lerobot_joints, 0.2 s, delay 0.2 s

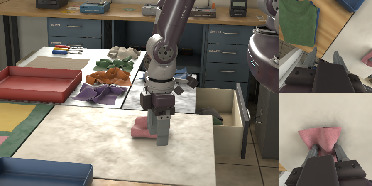R joints -8 64 22 83 50 15 -39, 448 -88 820, 0 19 -98, -3 -98 -19, 54. L joints 19 30 29 102 1 19 1, 399 303 973, 0 0 -100, 35 -94 0, 56. Torso joints 828. Base. Camera 331 1312 1456, 11 -93 -34, -99 -12 2
{"right_j1.pos": -8.4, "right_j2.pos": 63.9, "right_j3.pos": 21.6, "right_j4.pos": 83.3, "right_j5.pos": 50.1, "right_j6.pos": 14.5, "right_j7.pos": -38.7, "right_grip.pos": 58, "left_j1.pos": 18.7, "left_j2.pos": 30.1, "left_j3.pos": 28.6, "left_j4.pos": 102.1, "left_j5.pos": 0.5, "left_j6.pos": 19.0, "left_j7.pos": 1.2, "left_grip.pos": 60, "t1.pos": 828.4, "forward.pos": 0.0, "left.pos": 0.0, "turn_left.pos": 0.0}

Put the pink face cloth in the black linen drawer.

{"right_j1.pos": -8.2, "right_j2.pos": 63.9, "right_j3.pos": 21.8, "right_j4.pos": 83.1, "right_j5.pos": 50.2, "right_j6.pos": 14.7, "right_j7.pos": -39.1, "right_grip.pos": 52, "left_j1.pos": 18.7, "left_j2.pos": 30.1, "left_j3.pos": 28.6, "left_j4.pos": 102.1, "left_j5.pos": 0.5, "left_j6.pos": 19.0, "left_j7.pos": 1.2, "left_grip.pos": 60, "t1.pos": 828.3, "forward.pos": -0.1, "left.pos": 0.0, "turn_left.pos": 0.0}
